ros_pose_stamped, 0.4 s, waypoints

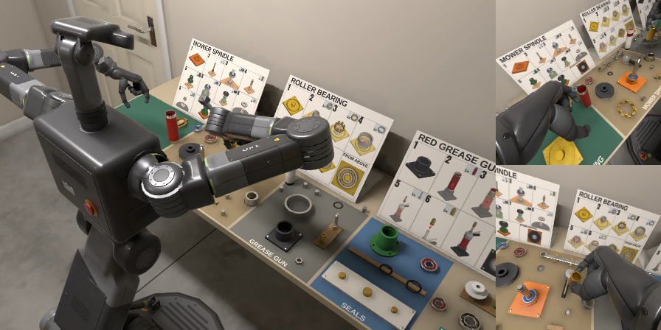R 402 -39 198, 7 37 -93, 98 -18 0, 9, tips 15 30 124, 15 63 125, 7 45 63, -10 42 56, -22 42 51. L 346 384 202, -12 -32 -94, -94 34 1, 35, tips 15 -12 124, 15 -81 126, 6 -44 74, -10 -40 66, -21 -39 59. Base. Camera -384 -811 1054, 56 51 -65, 67 -74 0
right_pose: {position: {x: 0.4017, y: -0.0391, z: 0.1978}, orientation: {x: -0.753, y: -0.630, z: -0.147, w: 0.124}}
right_gripper: {position: 0.0093}
right_thumb: {thumb_x: 0.0152, thumb_y: 0.0296, thumb_z: 0.1239}
right_index: {index_x: 0.0152, index_y: 0.0630, index_z: 0.1251}
right_middle: {middle_x: 0.0068, middle_y: 0.0449, middle_z: 0.0630}
right_ring: {ring_x: -0.0104, ring_y: 0.0420, ring_z: 0.0560}
right_little: {little_x: -0.0220, little_y: 0.0417, little_z: 0.0510}
left_pose: {position: {x: 0.3459, y: 0.3838, z: 0.2016}, orientation: {x: 0.566, y: -0.806, z: 0.099, w: 0.146}}
left_gripper: {position: 0.0349}
left_thumb: {thumb_x: 0.0152, thumb_y: -0.0125, thumb_z: 0.1242}
left_index: {index_x: 0.0155, index_y: -0.0810, index_z: 0.1255}
left_middle: {middle_x: 0.0064, middle_y: -0.0437, middle_z: 0.0743}
left_ring: {ring_x: -0.0097, ring_y: -0.0404, ring_z: 0.0659}
left_little: {little_x: -0.0214, little_y: -0.0387, little_z: 0.0592}
base: {forward: 0.0000, left: 0.0000, turn_left: 0.000}

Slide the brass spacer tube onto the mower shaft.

right_pose: {position: {x: 0.3727, y: 0.0809, z: 0.1950}, orientation: {x: -0.662, y: -0.724, z: -0.130, w: 0.144}}
right_gripper: {position: 0.0000}
right_thumb: {thumb_x: 0.0162, thumb_y: 0.0402, thumb_z: 0.1211}
right_index: {index_x: 0.0166, index_y: 0.0524, index_z: 0.1220}
right_middle: {middle_x: 0.0068, middle_y: 0.0447, middle_z: 0.0632}
right_ring: {ring_x: -0.0106, ring_y: 0.0421, ring_z: 0.0559}
right_little: {little_x: -0.0215, little_y: 0.0417, little_z: 0.0508}
left_pose: {position: {x: 0.3457, y: 0.3835, z: 0.2014}, orientation: {x: 0.566, y: -0.806, z: 0.099, w: 0.146}}
left_gripper: {position: 0.0353}
left_thumb: {thumb_x: 0.0154, thumb_y: -0.0117, thumb_z: 0.1242}
left_index: {index_x: 0.0157, index_y: -0.0815, index_z: 0.1255}
left_middle: {middle_x: 0.0064, middle_y: -0.0437, middle_z: 0.0736}
left_ring: {ring_x: -0.0098, ring_y: -0.0404, ring_z: 0.0661}
left_little: {little_x: -0.0210, little_y: -0.0391, little_z: 0.0586}
base: {forward: -0.0002, left: -0.0001, turn_left: 0.000}
